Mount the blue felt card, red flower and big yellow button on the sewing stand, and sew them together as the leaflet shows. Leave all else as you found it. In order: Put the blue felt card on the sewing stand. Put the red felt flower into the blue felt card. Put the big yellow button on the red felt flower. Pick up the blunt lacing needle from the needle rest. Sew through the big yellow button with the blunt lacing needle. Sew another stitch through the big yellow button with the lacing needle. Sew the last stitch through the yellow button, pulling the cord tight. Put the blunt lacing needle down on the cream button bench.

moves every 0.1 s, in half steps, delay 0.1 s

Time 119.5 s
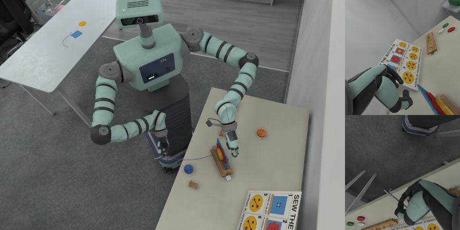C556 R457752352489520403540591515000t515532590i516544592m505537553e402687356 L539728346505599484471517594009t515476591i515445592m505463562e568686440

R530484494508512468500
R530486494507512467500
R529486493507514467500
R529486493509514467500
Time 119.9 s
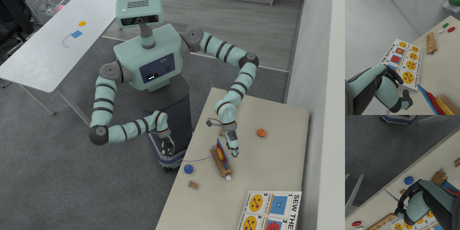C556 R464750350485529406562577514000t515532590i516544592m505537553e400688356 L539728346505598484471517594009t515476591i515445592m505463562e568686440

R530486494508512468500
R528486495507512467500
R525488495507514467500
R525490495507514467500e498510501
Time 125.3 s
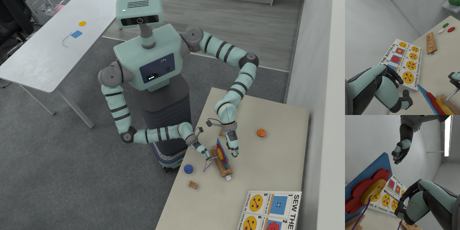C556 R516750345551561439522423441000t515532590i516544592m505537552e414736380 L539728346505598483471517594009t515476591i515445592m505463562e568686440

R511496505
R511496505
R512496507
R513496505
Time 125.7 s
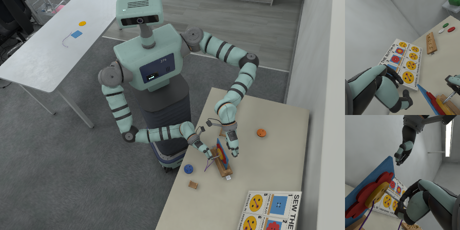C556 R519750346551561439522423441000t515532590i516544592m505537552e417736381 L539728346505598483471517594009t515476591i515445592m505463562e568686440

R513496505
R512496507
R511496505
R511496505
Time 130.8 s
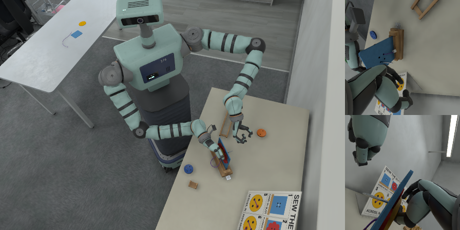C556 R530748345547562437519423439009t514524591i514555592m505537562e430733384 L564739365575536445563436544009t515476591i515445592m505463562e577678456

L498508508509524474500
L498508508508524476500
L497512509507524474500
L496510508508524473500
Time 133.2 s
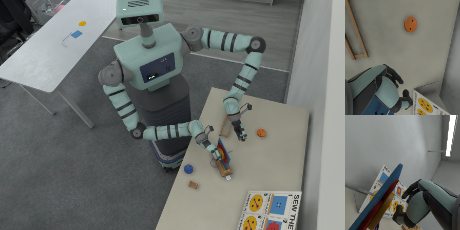C556 R526748344546563437519424438009t514524591i515555592m505537562e427734383 L562750369529509405503400492009t515476591i515445592m505463562e576676456

R483474492519506514500e498490487 L481498493500502500500
R495468496523506516500 L452500482500508500500
R498464497525506519500 L432502474500512500500
R499462496528506520500 L427502470500514500500
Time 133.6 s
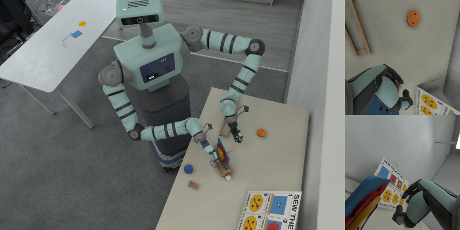C556 R523743342536577447524437426009t514524591i514555592m505537562e425733381 L555750366525509404502400492009t515476591i515445592m505463562e575677453

R499462496528506520500 L431500472499512503500e474506455
R501462497527506518500 L439498478498508501500
R502464499527506518500 L449498481500504500500
R504464499525506519500 L457500483
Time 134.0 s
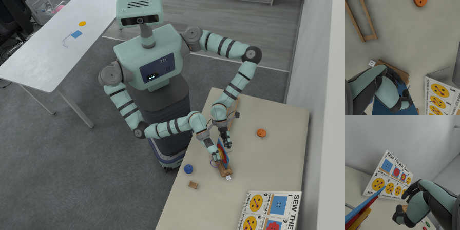C556 R523736341522590463529458414009t514524591i514555592m505537562e433729382 L541751360518508402502400492009t515476591i515445592m505463562e570679443

R507466500524506518500t500499500e552458501 L469498487
R512468499523506516500
R519474504518504512500 L494498499
R532482512510502508500e539450500
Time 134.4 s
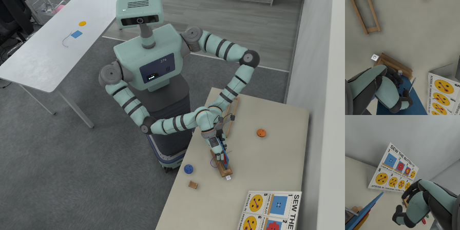C556 R525730341508598480529479407010t514523590i514555592m505537562e444721383 L536751357518509402503400491009t515476591i515445592m505463562e567680439

R529488512503502505500e527454494
R513492505e512472492
Re503488493
R498496501
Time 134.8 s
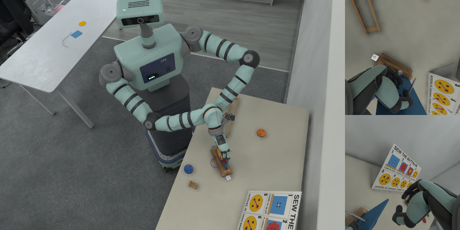C556 R530728343504598483529483406010t514523590i514555592m505537562e450712383 L536751357518509402503400492009t515476591i515445592m505463562e567680438

L497496502
hold
hold
hold
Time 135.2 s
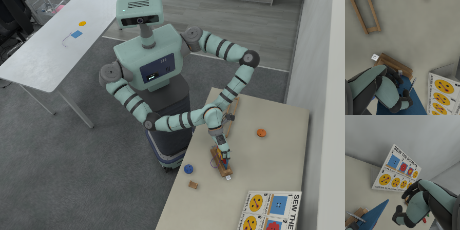C556 R530728343505598483529482406010t514523590i514555592m505537562e450712382 L536751357518509402503400492009t515476591i515445592m505463562e567680439

hold
L499498488
L500498478
L500496476
L502496477
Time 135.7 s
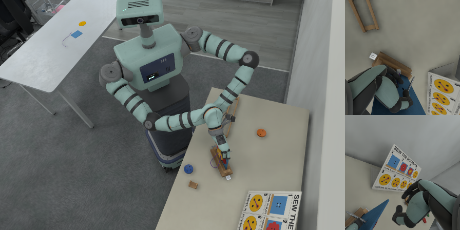C556 R530728343505598483529482406010t514523590i514555592m505537562e450712382 L536751355518509402503400491009t515476591i515445592m505463562e566680437

L500498486
L497496495
L496496498
Lt500497500i501503500
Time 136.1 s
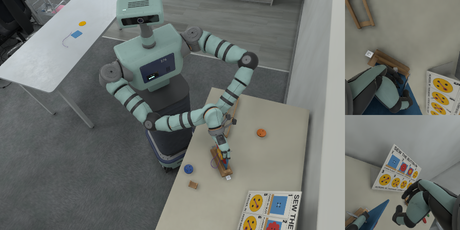C556 R530728344505598483529482406010t514523590i514555592m505537562e450712382 L537751352518509402503400491009t515476591i515445592m505463562e565680436

Lt500495500i501506500
hold
Li500506500
Li501506500
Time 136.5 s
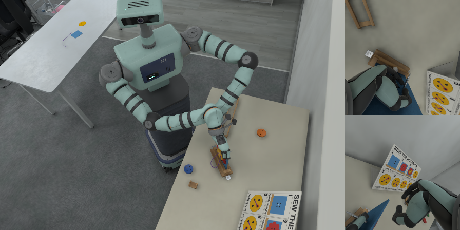C556 R530728343505598483529482406010t514523590i514555592m505537562e450712382 L537752352517509402503400491003t515472591i515450592m505463562e564680436

Lt500499500i501506499
Lt500497500i501506499
Lt500496500i501505499
Lt500498498i500503498
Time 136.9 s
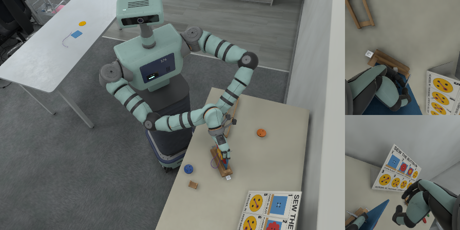C556 R530728343505598483529482406010t514523590i514555592m505537562e450712382 L537752352517509402503400491000t515471591i516456592m505463562e564680436

Lt500494497i500506496m500500498
Lt501491496i501508495m500500497
Lt501492496
Lm500500497
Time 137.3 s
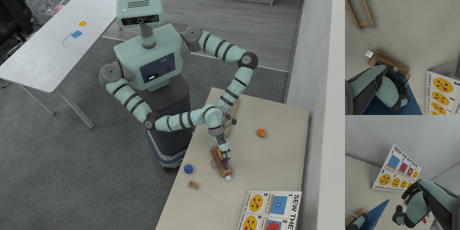C556 R530728343505598483529482406010t514523590i514555592m505537562e450712382 L537752352517509402503400491000t515470590i516458592m505463560e564680436

hold
Lm500500497
hold
hold
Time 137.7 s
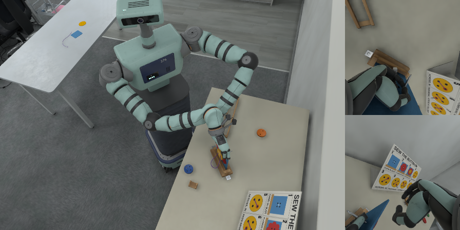C556 R530728343505598483529482406010t514523590i514555592m505537562e450712382 L537752352518509402503400491000t515470590i516458592m505463558e564680436

Lm500500498
hold
hold
Lm500500498
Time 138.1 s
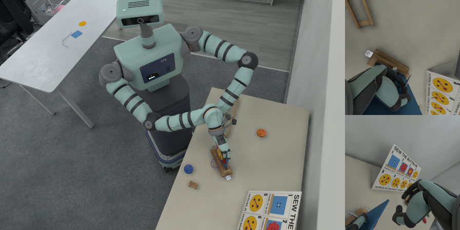C556 R530728343505598483529482406010t514523590i514555592m505537562e450712382 L537752351518509402503400492000t515470590i516458592m505462556e564680436

hold
hold
L504496502
L516494506
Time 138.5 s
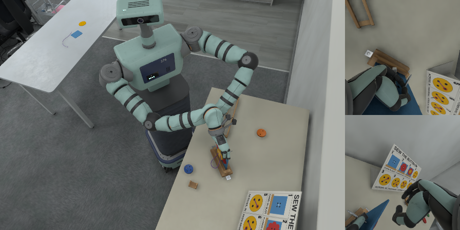C556 R530728343505598483529482406010t514523590i514555592m505537562e450712382 L537751351518509402503400492000t515470590i516458592m505462554e564680436

L524494510t500493497i501506496m500500498
L528494513t500496498i501504497
L529494514501496497500t500497499i500504498m500501500
L528492517501490494500m500501502
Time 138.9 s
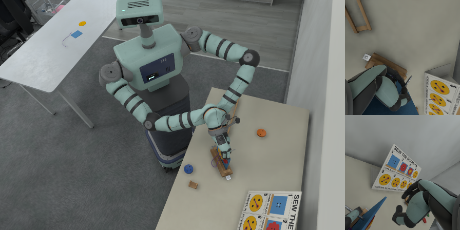C556 R530728343505598483529482406010t514523590i514555592m505537562e450712382 L542751353518509402503400491000t514469590i517458592m505462553e567679439

L527486523502482492500
L527482530502474489500
L528482531503470486500t501496498i501504497
L530482533503468486500t501495498i501505497
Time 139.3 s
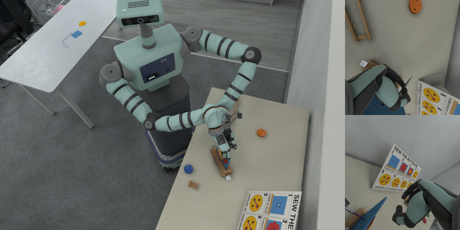C556 R530728343505598483529482406010t514523590i514555592m505537562e450712382 L549749358530509405498400490000t514470590i516457592m505463554e569677441

L533482535503468486500i501506496m500499499
L539482536504472488500t501494497
L547482538502480492500t501493497i501507496
L556482544501488494500t502492497m500500499e523480538
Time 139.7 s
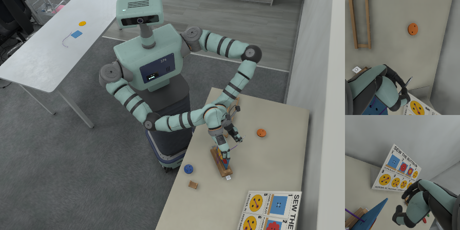C556 R530728343505598483529482406010t514523590i514555592m505537562e450712382 L558745366551507414491401487000t514470590i516458592m505462554e569675442

L564482549t502494497i501506496e526474550
L567482549t502493497e530478562
Re499494498 L568480548i500507495
R496498501 L568482548
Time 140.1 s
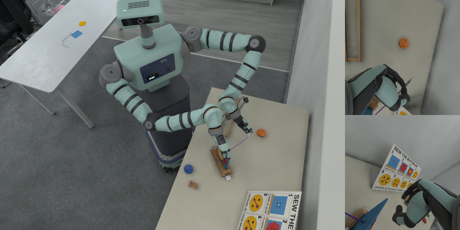C556 R530728343505598483529482406010t514523590i514555592m505537562e450712382 L572742376556506417490402486000t514469590i516458592m505462553e575670454

L560482542t502494497i501506496
L545488535t502496499i501504498
L534488525500498500500t502497499i500503498m500500501
L527490518m500500502
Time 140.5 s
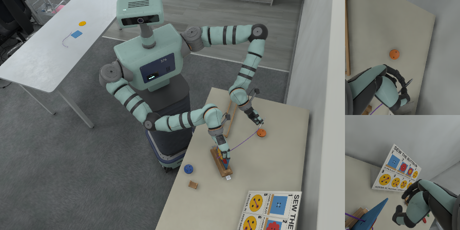C556 R530728343505598483529482406010t514523590i514555592m505537562e450712382 L586739386556506417490402486000t514469590i518458592m505462553e579667467

L523492516
L522492519
L522490519
L522490519
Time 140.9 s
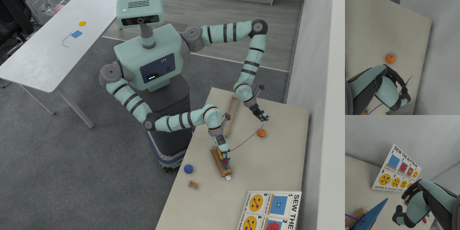C556 R530728343505598483529482406010t514523590i514555592m505537562e450712382 L592738390556506418490402485000t515470590i516457592m505462554e580666474

L516492513
hold
hold
hold
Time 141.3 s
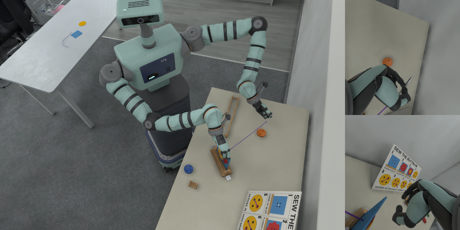C556 R530728343505598483529482406010t514523590i514555592m505537562e450712382 L596737392556506418490402485000t515470590i516457592m505462555e580665477

hold
hold
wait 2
L488496493495494513500
L480498485489488527500
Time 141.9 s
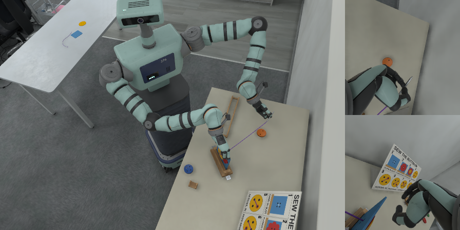C556 R530728343505598483529482406010t514523590i514555592m505537562e450712382 L596737392556506418490402485000t515470590i516457592m505462555e580665477

L476498482488486529500
L475498481487486531500
L475498481487486531500
L476496482487488531500
